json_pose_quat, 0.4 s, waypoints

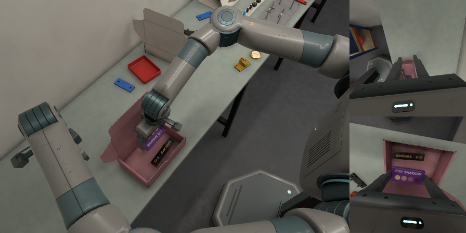R 637 86 910, 14 -3 -99, 22 98 0, 109. L 726 340 1093, 0 0 -100, 97 -22 0, 40. Base. Camera 369 466 1825, 21 -47 -86, -91 -42 1
{"right": {"position": [0.637, 0.086, 0.910], "rotation": [0.071, 0.111, 0.991, -0.009], "gripper": 0.109}, "left": {"position": [0.726, 0.340, 1.093], "rotation": [0.001, -0.782, -0.623, -0.001], "gripper": 0.040}, "base": [0.000, 0.000, 0.000]}

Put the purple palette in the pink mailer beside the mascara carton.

{"right": {"position": [0.638, 0.085, 0.838], "rotation": [0.070, 0.111, 0.991, -0.009], "gripper": 0.107}, "base": [-0.001, 0.000, 0.000]}
